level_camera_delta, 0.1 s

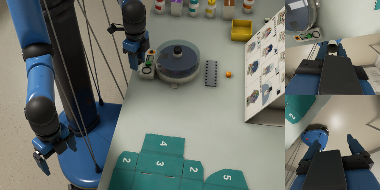R -297 970 624, 0 100 0, -66 0 -75, 94. L -68 966 1016, -1 100 0, -53 -1 -85, 35. Base. Camera 1113, -4 75 66, 100 5 0

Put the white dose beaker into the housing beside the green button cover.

R500500500500500500500 L518508548501501499498 B500500500
